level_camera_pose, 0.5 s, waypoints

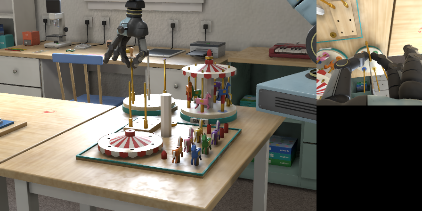R -107 345 1925, -8 100 4, -85 -9 52, 2, tips 0 -13 175, 30 102 174, 0 12 177, -30 103 173. Base. Camera 575, 0 26 97, 100 1 0
R473586731492600504415491552002t500500500i500500500m500500500r500500500 B500500500

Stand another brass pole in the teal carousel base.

R471587757492600505415490551000t500510496i500496502m500483493r500494502
